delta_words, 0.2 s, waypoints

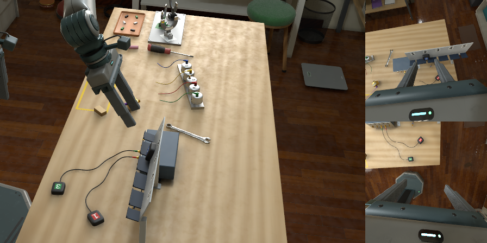R -403 746 928, 0 100 0, -27 0 -96, 128. L -69 788 1001, 47 88 -4, -8 0 -100, 58. Camera 1136, 5 63 78, 100 -8 0

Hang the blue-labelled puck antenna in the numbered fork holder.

R right 0 L left 2 up 8 away 1 tipaway 0
